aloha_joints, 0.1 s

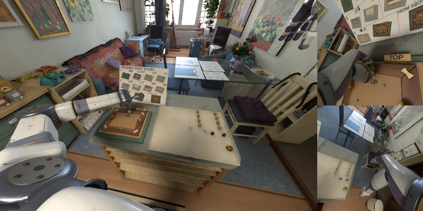R joints 125 30 -80 74 -94 98 -137, 590 -162 543, 0 0 -100, 100 0 0, 96, tips 15 -12 123, 21 106 124, 4 106 125, -13 107 122, -28 104 102. L joints 51 70 -64 101 38 -77 85, 544 467 60, -1 0 -100, -66 -75 0, 16, tips 15 -30 124, 24 -61 125, 6 -62 125, -10 -42 56, -22 -42 51. Torso joints 719. Base. Head 25 41. Camera 126 35 599, 68 32 -66, 42 -91 0
[0.896, 1.218, -1.113, 1.768, 0.672, -1.344, 1.484, 0.17, 0.015, -0.030, 0.124, 0.024, -0.061, 0.125, 0.006, -0.062, 0.125, -0.010, -0.042, 0.056, -0.022, -0.042, 0.051, 2.183, 0.527, -1.403, 1.290, -1.640, 1.707, -2.385, 1.00, 0.015, -0.012, 0.123, 0.021, 0.106, 0.124, 0.004, 0.106, 0.125, -0.013, 0.107, 0.122, -0.028, 0.104, 0.102, 0.719, 0.000, 0.000, 0.000, 0.433, 0.720]

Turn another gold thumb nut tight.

[0.859, 1.340, -1.118, 1.765, 0.830, -0.947, 1.009, 0.01, 0.016, -0.045, 0.120, 0.023, -0.055, 0.123, 0.006, -0.056, 0.123, -0.011, -0.042, 0.057, -0.021, -0.041, 0.051, 2.183, 0.524, -1.404, 1.286, -1.641, 1.707, -2.387, 1.00, 0.015, -0.012, 0.123, 0.021, 0.106, 0.124, 0.004, 0.106, 0.125, -0.013, 0.107, 0.122, -0.028, 0.104, 0.102, 0.719, 0.000, 0.000, 0.000, 0.433, 0.720]
